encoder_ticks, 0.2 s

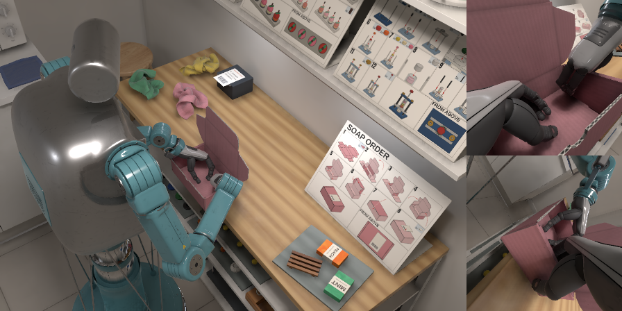R joints 8 24 -25 109 46 -63 -69, 405 -117 827, 41 0 -91, 2 100 1, 20, tips 16 33 123, 21 68 125, 4 67 124. L joints 4 12 -35 107 17 -51 29, 379 -7 822, -7 -47 -88, -97 25 -6, 22, tips 15 -29 124, 21 -65 125, 4 -66 125. Torso joints 362. Base. Camera -255 -1020 2170, 42 56 -72, 81 -58 2
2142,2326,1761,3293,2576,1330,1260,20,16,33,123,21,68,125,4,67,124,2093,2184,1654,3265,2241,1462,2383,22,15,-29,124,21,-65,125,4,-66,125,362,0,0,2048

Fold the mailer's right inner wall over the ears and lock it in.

2145,2326,1761,3289,2577,1328,1258,2,17,51,116,20,50,119,4,62,122,2098,2184,1652,3242,2250,1464,2378,30,15,-29,124,20,-66,125,2,-82,131,362,0,0,2048
